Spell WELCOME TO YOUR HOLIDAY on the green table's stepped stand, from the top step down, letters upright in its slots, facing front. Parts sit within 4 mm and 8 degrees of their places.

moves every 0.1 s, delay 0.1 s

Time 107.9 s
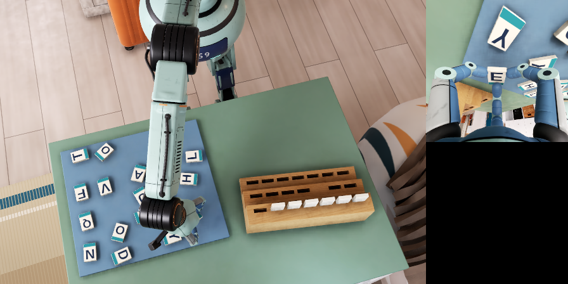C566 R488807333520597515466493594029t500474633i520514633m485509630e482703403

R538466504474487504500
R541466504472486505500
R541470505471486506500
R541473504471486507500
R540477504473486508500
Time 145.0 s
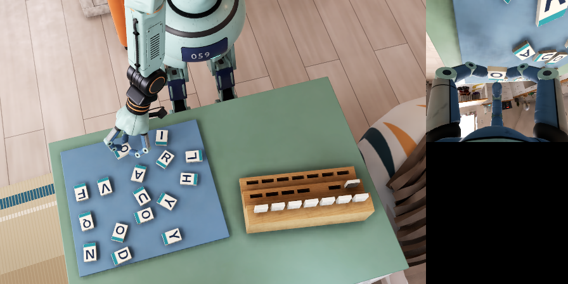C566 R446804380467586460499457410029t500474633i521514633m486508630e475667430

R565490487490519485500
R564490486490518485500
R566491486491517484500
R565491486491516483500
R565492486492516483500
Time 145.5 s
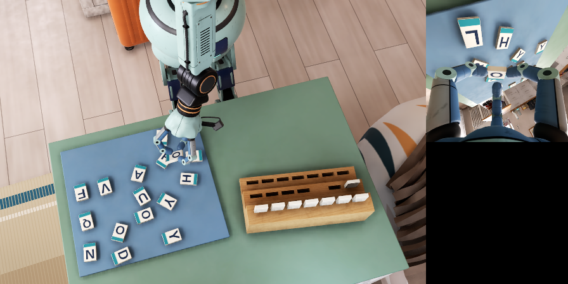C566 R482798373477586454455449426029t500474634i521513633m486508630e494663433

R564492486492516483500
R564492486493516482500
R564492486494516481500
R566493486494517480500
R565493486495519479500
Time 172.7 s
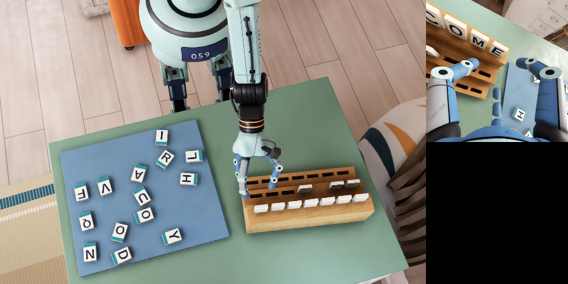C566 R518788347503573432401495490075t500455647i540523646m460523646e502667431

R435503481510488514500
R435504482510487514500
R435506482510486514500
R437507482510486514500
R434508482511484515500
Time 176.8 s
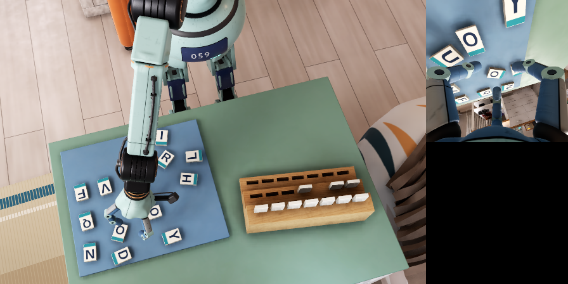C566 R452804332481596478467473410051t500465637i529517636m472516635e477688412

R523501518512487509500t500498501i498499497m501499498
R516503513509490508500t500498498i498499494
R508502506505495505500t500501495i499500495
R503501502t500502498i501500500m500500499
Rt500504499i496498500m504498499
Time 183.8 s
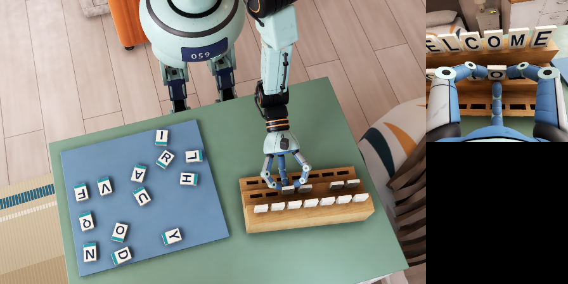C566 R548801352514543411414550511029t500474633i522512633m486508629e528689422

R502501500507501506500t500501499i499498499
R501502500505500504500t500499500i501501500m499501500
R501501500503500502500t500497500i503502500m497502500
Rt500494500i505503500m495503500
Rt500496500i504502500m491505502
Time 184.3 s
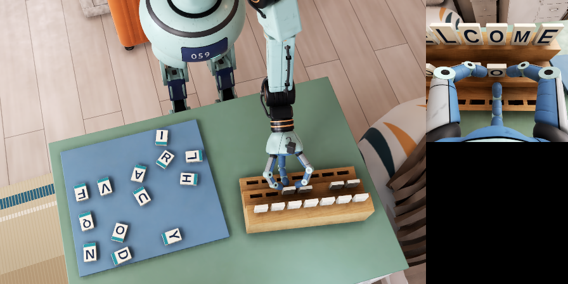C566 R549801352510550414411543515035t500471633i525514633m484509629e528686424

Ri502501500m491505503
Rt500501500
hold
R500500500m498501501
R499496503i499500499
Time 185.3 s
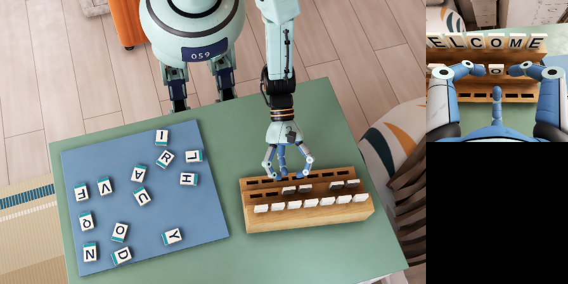C566 R545793357510556418410541516045t500469633i526515632m473515633e523675430

R448501495522495506500
R441503494523495507500
R440504495523496507500
R440504495522496507500
R441505494520496506500
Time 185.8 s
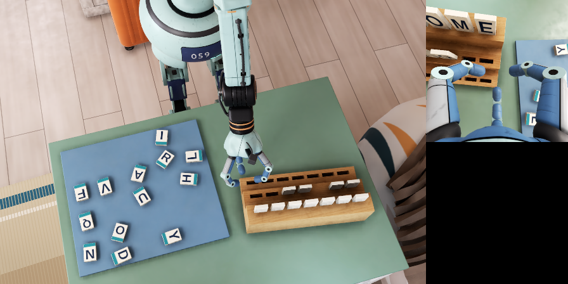C566 R514796355507585448405521521046t500469633i527516633m473516633e500667430

R441505494520495506500
R440507495520495506500
R438508496520495506500
R440508495521493507500
R441509494522492507500
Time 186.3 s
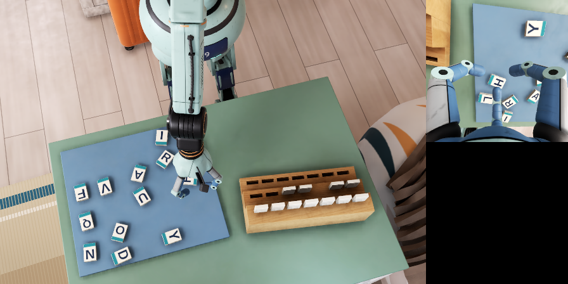C566 R481799352501599483401503514046t500469633i527516633m473516633e485674422

R442510494524491508500
R444510494524491509500
R453509495522492509500
R465507496519493508500
R483505498511495505500
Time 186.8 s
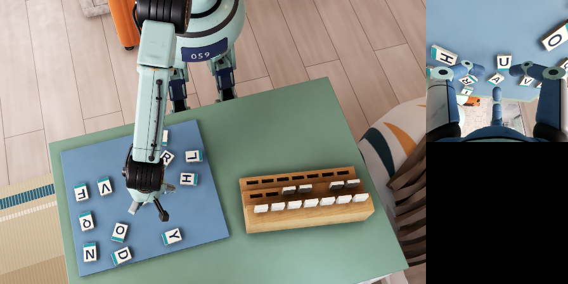C566 R454804350486596523401487496046t500469633i527516633m473516633e475695407

R496503499504498503500
hold
R501500500
R500502500
R500511500500501500500
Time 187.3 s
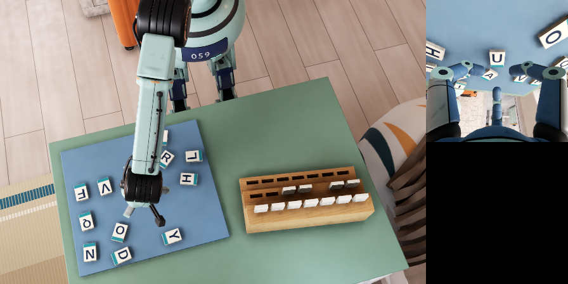C566 R452804350483595526401484494046t500469633i527516633m473516633e475698406

R501521500500502500500
R501523500
R500520500500501500500
R500514500
R500509500
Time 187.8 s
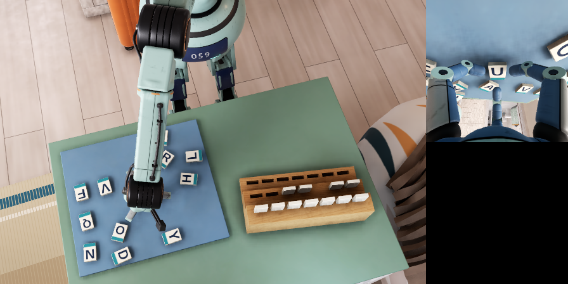C566 R452815350484595527401484496046t500469633i527516633m473516633e475705403

hold
R500501500
Rt500504500i495497500m505497500
Rt500510500i491494500m510494500
Rt500507500i491495500
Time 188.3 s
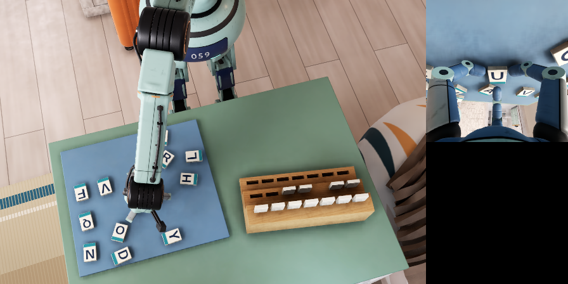C566 R452816350484595527401484496038t500473633i523513633m477514633e475705403

Rt500505500i496497500m505497500
R500501500t500500499i498498498m500500499
Rt500503497i496495496m502499497
Rt500504497i495494496m503498497
hold
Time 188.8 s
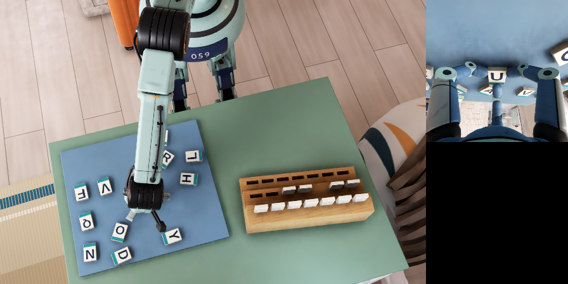C566 R452816350484595527401484496031t500474633i521514633m483510631e475705403

Rt500505498i494494497m503498499
hold
hold
R500497500
R500492500i496493496
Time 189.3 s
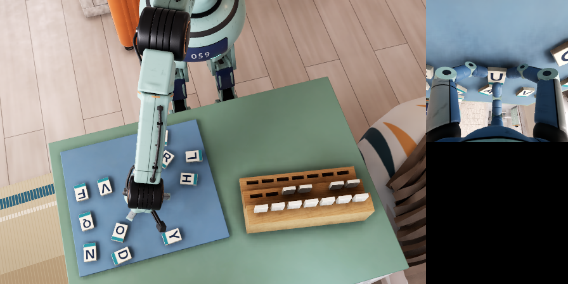C566 R452815350484595527401484496029t500474633i520514633m486508630e475705403

R500486500
R503481500498501499500
R520481501490505498500
R538484501482509496500i497492497
R551484501478511494500
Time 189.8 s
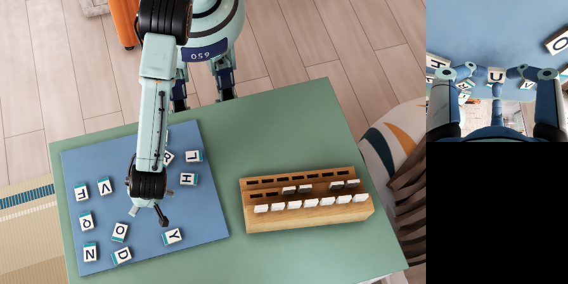C566 R461807350488598514401488505028t500474633i520514633m486508630e478691409

R557484501477512493500
R560484500478511493500
R561485500479510492500
R560486500480509491500
R560486500480508490500
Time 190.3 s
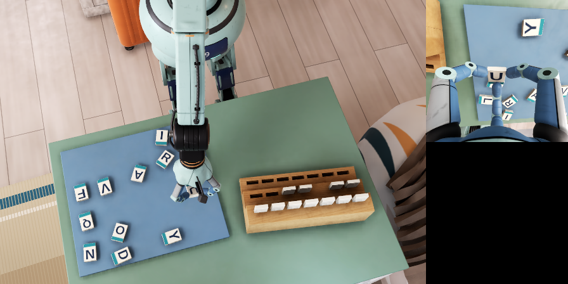C566 R494799349501597474404508526029t500474633i521513633m486508630e491672423

R561487500480508490500
R560488500481508489500
R563488499480509488500
R562489499480509488500
R555492500481509488500
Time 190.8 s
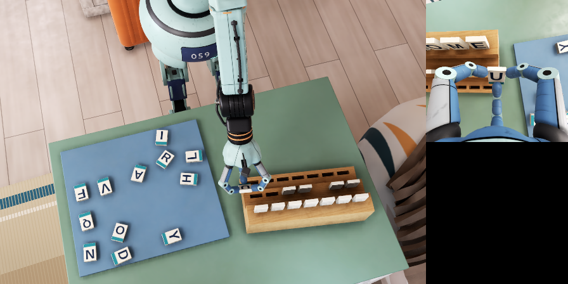C566 R527791349512579440414538533029t500474633i521513633m486508630e505668430

R543496500483508489500
R523506496490504493500
R508515493
R501512494
R499504498
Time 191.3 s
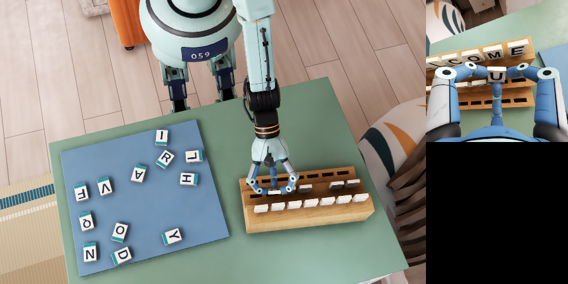C566 R539794346515567427421552532029t500474633i521513633m486508630e513674427

hold
hold
R500507500501499500500
R499513501501498501500
R498512499
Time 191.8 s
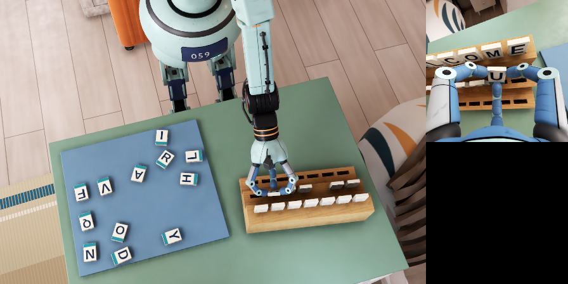C566 R538797347515568428420552532029t500474633i521513633m486508630e514675425

R498507498496500500500
R497504501488500499500
R498504505480499500500
R499505507476499502500
R500505508476499503500
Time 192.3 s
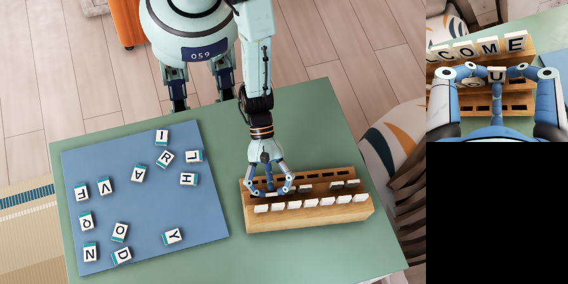C566 R537799348516548413420557517029t500474633i521513633m486508630e518684419

R500504506484500502500
R500501502493500501500
hold
hold
R500501503503498504500
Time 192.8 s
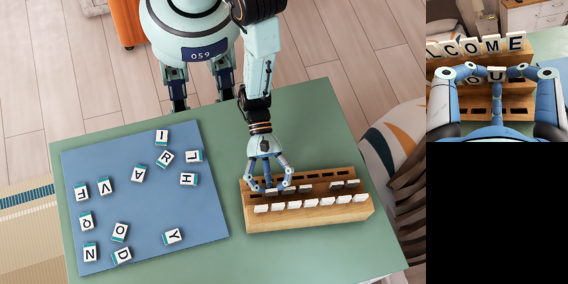C566 R537799349516535408419558508029t500474633i521513633m486508629e521691416

R501502506506497508500
R502502505507498510500
R502501502508499509500t500504498i497495498
R502501500507500506500t500501499i499498499
R501501499505501504500t500499500i501501500m499501500
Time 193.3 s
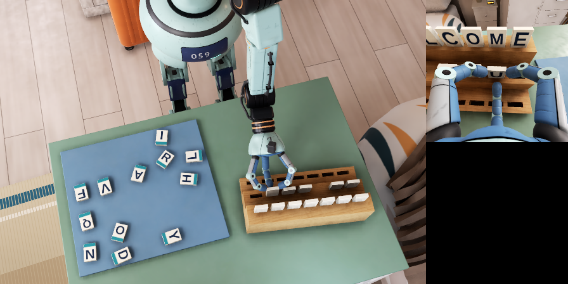C566 R538801351513548413411544511029t500474633i521513633m486508630e521685420

Rt500496500i503502500m497502500
Rt500494500i505503500m495503500
R500500500t500496500m491505502
Rm491505503
Ri501500500
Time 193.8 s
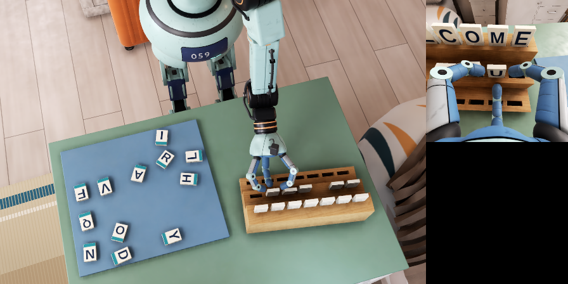C566 R538801351511550414410542513042t500469633i526516633m478512631e521685421

Rt500501499i500499499
R500499501
R500496504m499501500
R499490507
R499482511
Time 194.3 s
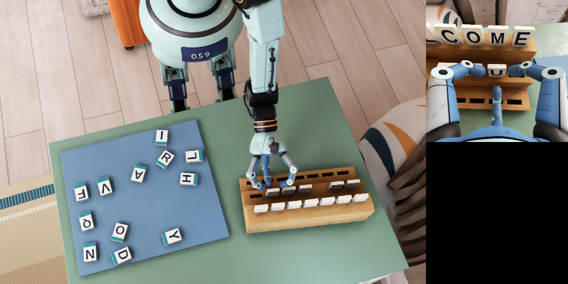C566 R538799352511550414410542513044t500470632i526515632m475515632e521683422

R498477512500499502500
R492484509501496511500
R486496505502492521500
R481501504504489527500
R477501505505488530500
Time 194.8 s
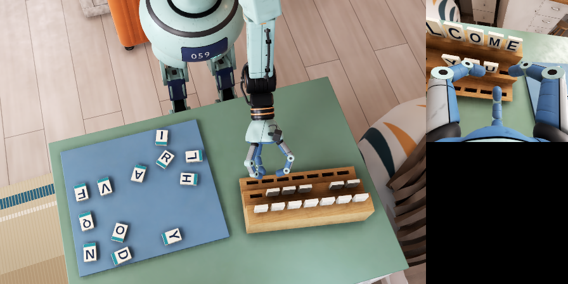C566 R532793357506554416401516503044t500470632i526515632m474515632e517674428

R474501506505487531500
R473502506506487531500
R471503506508486530500
R469504507509486530500
R467503507510485529500
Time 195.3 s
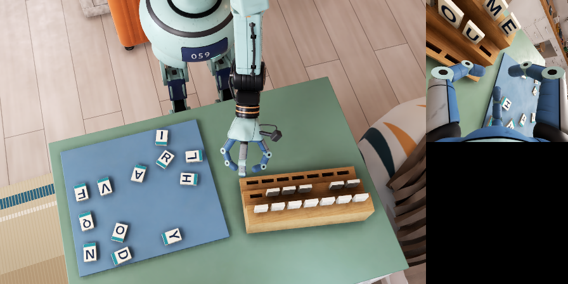C566 R516795360493564423411461475044t500470632i526515632m474515632e511670429

R466503507511484529500
R464504508512484528500
R463505508514484527500
R464505508515483525500
R463506508515482524500
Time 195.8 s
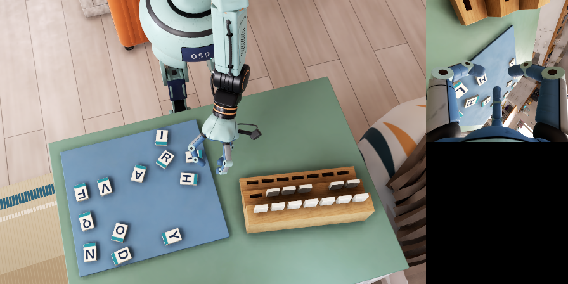C566 R496797365480574435454435440044t500470632i526515632m474515632e502668430

R462506508516481523500
R462506508517480522500
R463506508518479521500
R465506507518478519500
R466506507517476517500
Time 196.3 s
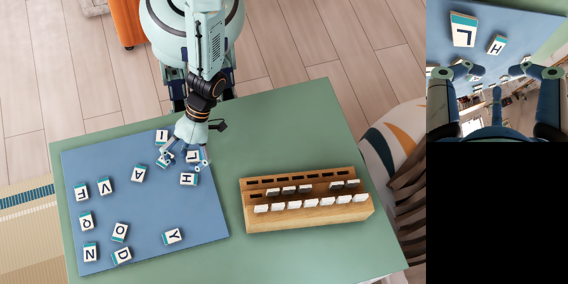C566 R475801369471582450508450414044t500470632i526515632m474515632e492667429

R468507507517475515500
R474506506515477512500
R481504504511481508500
R489502502506489504500
R497501501
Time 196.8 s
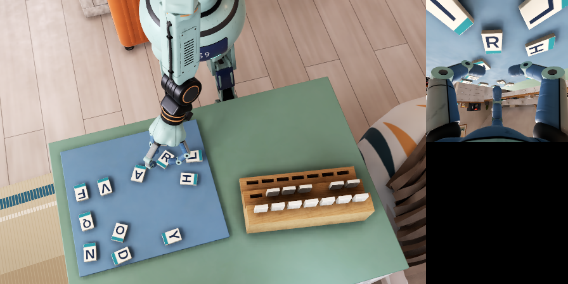C566 R463803372473587458548475416044t500470632i526515632m474515632e484667428

hold
hold
R500511501
R500521502
R500523501500501500500
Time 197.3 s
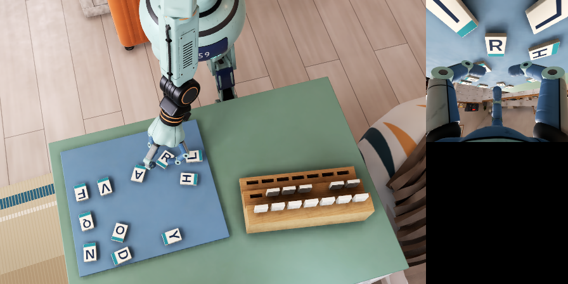C566 R463808372473587459548475416044t500470632i526515632m474515632e484671425

R500519501
R500515501
R500509500
R500504500
hold
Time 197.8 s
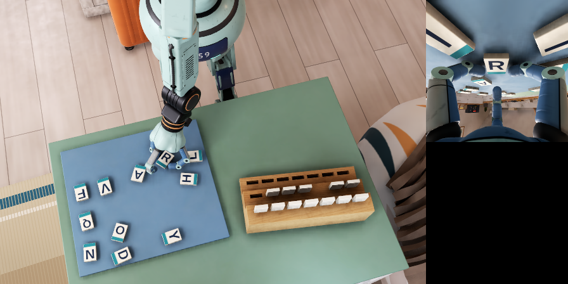C566 R463815373472587459547475415044t500470632i526515632m474515632e484676420

hold
Rt500504500i495497500m505497500
Rt500510500i492495500m508495500
Rt500506500i496498500m504497500
Rt500499500i500501500m504497500
Rt500499499i498497498m501500499
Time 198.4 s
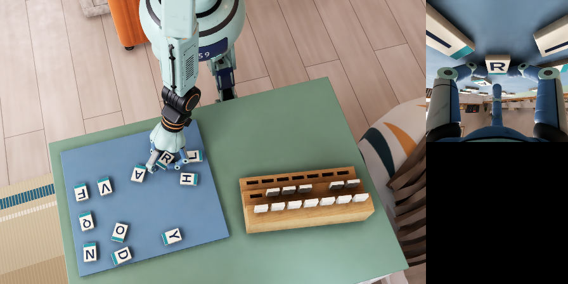C566 R463815373472587459547475415034t500475633i522514633m480511632e484676420

Rt500502498i495495497m504498498
Rt500504498i494495497m504498497
Ri494496497
Rt500505498i494495497m503498499
hold
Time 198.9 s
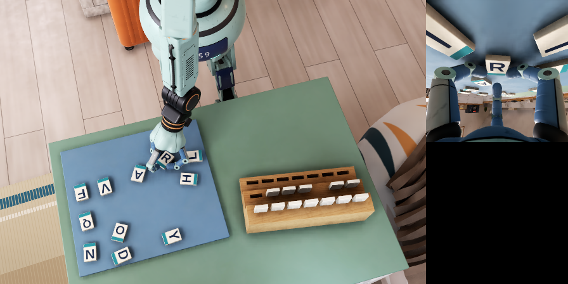C566 R463815373472587459547475415030t500474632i520514632m485509630e484676420

Ri496494498
hold
R500497500
R500493500
R500486500
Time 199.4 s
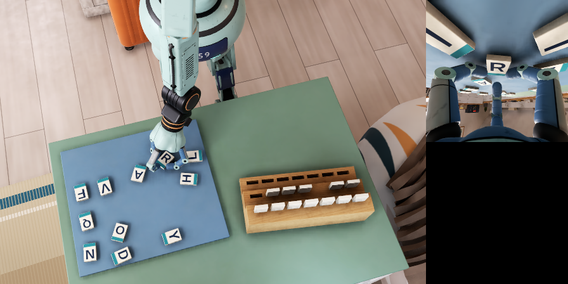C566 R463813373472587459547475415029t500474633i519514633m486508630e484675421

R502481502500501500500i497493497
R516481513499506499500
R533485526497510498500
R545491534498510498500
R549497538500508498500
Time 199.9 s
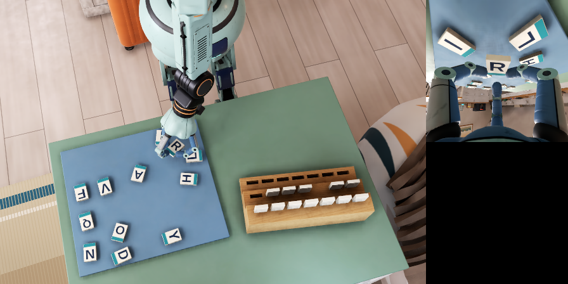C566 R475805383469586460536471411029t500474633i520514633m486508630e493666430

R550504539501507499500
R549511539503506500500
R541516533503505501500
R532519525502504502500i497492497
R518520513502503502500
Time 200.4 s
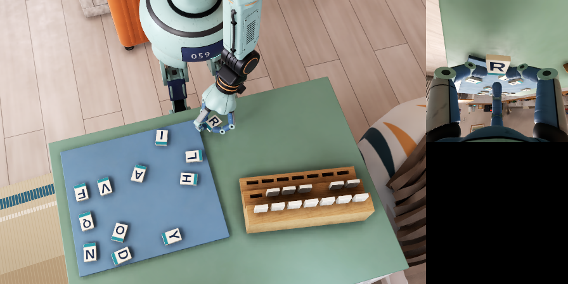C566 R498811402464587465527474407029t500474633i520514633m486508630e515670432

R506518504
R500514500
R499509500t500504498i497495498
R500504500t500501499i499498499
Rt500499500i501500500m499501500
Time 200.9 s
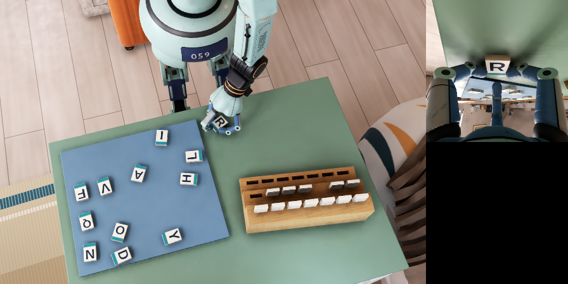C566 R500817403463587467526475407029t500473632i520514633m486508630e519675428

Rt500496500i503501500m497502500
Rt500494500i505503500m495503500
Rt500493501i508503500m490506502
Rt500498500i505502499m491505502
Rt500499501i503500500m492504502
Rt500500501i500499500
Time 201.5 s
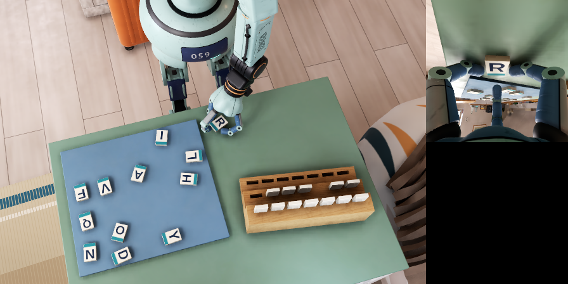C566 R500817403463587467526476407045t500468632i527516633m477514631e519676428

Rt500501500
Rm499501501
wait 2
R500490500
R501481501500500499500
R505477505503500496500
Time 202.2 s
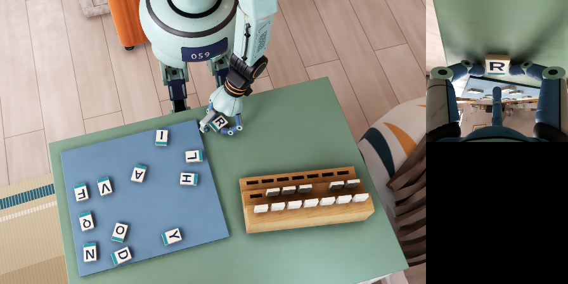C566 R500814403463587467526475407046t500469633i527515633m473516633e517671431

R509479509506500494500
R511485509506500493500
R510492509506500493500
R506496505504500496500
hold
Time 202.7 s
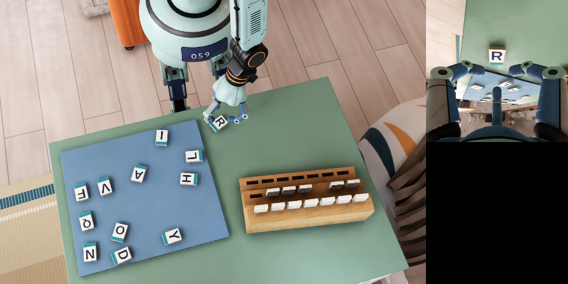C566 R505806408473593475524481405046t500469633i527515633m473516633e511662440

hold
hold
R500511500500502500500
R499522501500504500500
R500523500500504500500
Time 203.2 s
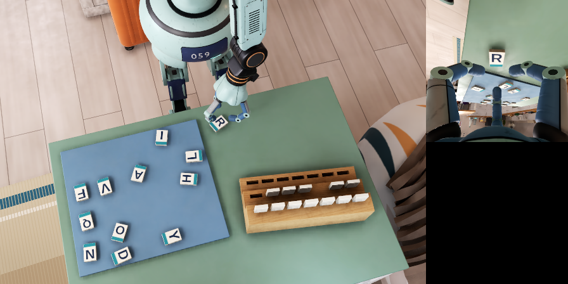C566 R505809408473593476522482404046t500469633i527515633m473516633e514666436

R500519499500503499500
R500514500
R500509501
R500504500500500500500
hold
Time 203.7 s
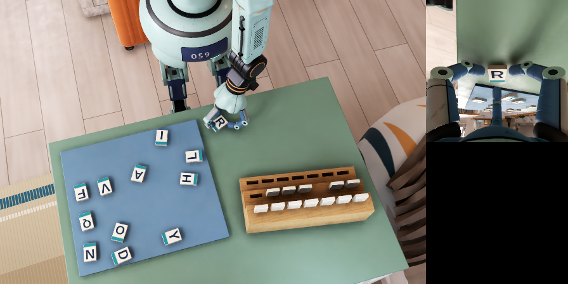C566 R505817408472593477518482403046t500469633i527515633m473516633e516672430

R500500500
Rt500505500i495497500m505497500
Rt500511500i491495500m509494500
Rt500510500i495497500m509495500
Rt500501500m505497500
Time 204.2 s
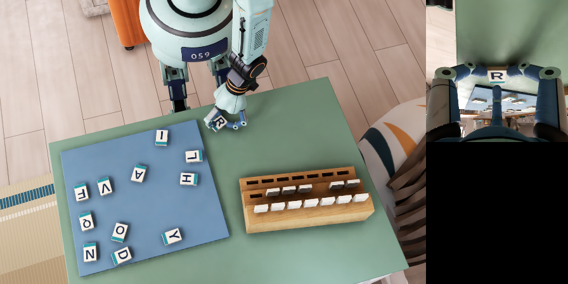C566 R505817408472593478518482403033t500476633i522514634m480511633e516672430

Ri497497498m501500499
Rt500501498i494494496m502499498
Rt500504497i493495496m503498497
Ri495495497
Rt500506497i495494497m503498498
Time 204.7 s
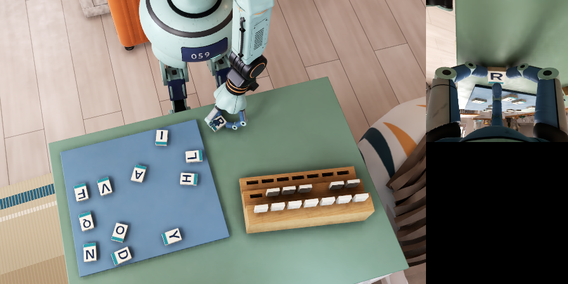C566 R505817408472593478518482403030t500474633i520514633m484509630e516672430

hold
Rt500505498
hold
R500497500
R500493500
R500486500i496492497
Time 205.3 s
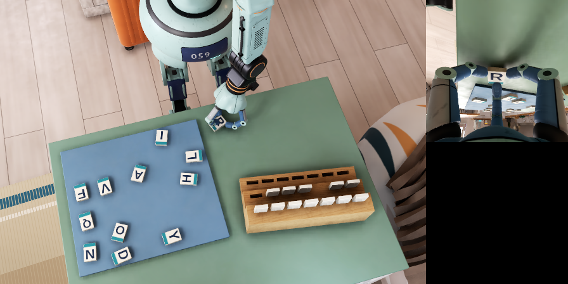C566 R505816408472593478518482403029t500474633i520514633m486508629e516671431

R501482499499502500500
R503484493494510496500
R505489485489519492500
R507490478485525489500
R509489475484527486500
